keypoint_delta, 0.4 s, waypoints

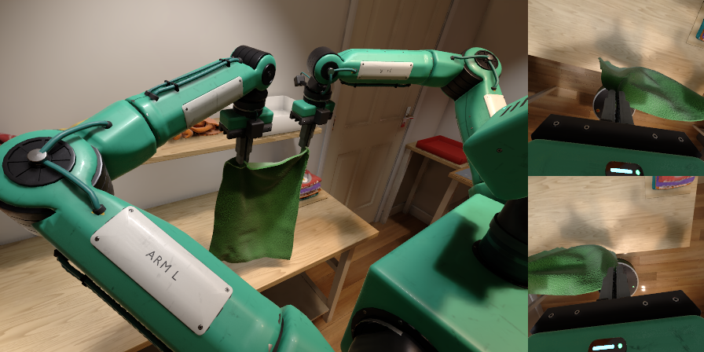R 133 287 688, -7 99 12, 82 -1 57, 3. L -33 287 571, -7 99 11, 82 -1 57, 4. Base. Camera 757, 3 51 86, 100 -7 0

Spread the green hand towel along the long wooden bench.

R502500501503499502496500497 L502500501496499497503499502 B495548501
